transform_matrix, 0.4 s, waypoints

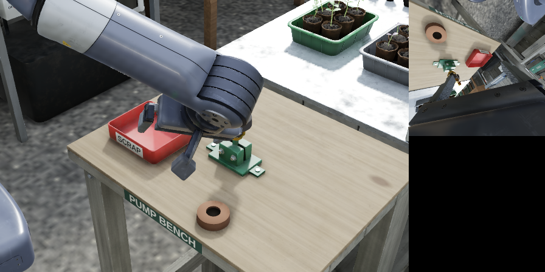R 385 -222 189, 19 66 -72, -80 53 27, 110. Camera -41 -776 711, 52 61 -61, 76 -65 0
matrix: -0.561 -0.804 0.194 0.385 -0.528 0.529 0.664 -0.222 -0.637 0.270 -0.722 0.189; gripper: 0.110

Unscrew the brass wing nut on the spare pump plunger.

matrix: -0.490 -0.872 -0.021 0.465 -0.811 0.447 0.376 -0.204 -0.319 0.201 -0.926 0.198
